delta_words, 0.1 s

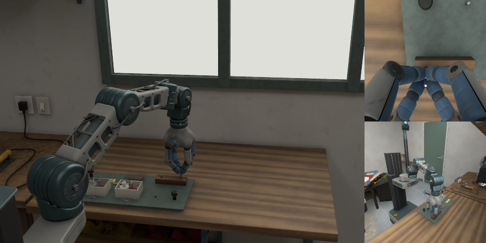R -31 780 1471, 0 100 0, -54 0 84, 4, tips 0 -11 157, 11 0 157, 0 12 157, -11 0 157. Camera 853, -1 38 92, 100 3 0

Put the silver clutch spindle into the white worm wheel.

R left 1 up 23 near 1 close 4t500509495i486500492m500485491r514500492
